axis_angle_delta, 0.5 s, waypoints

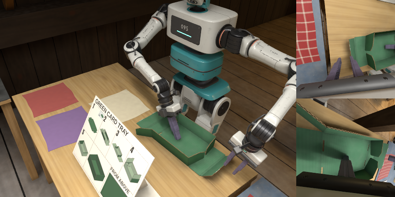R 376 233 16, -1 50 -86, -4 86 50, 0. L 362 527 66, 1 -27 -96, 5 -96 27, 36. Base. Camera 1053 871 920, -50 -64 -59, -79 62 0

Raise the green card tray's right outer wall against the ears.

right position: -0.4 -0.1 -1.5; rotation: -0.80 0.59 0.15 1.2; gripper: 0.0
left position: 0.0 0.3 -3.9; rotation: -1.00 0.01 -0.02 4.9
base: 0.0 0.0 0.0
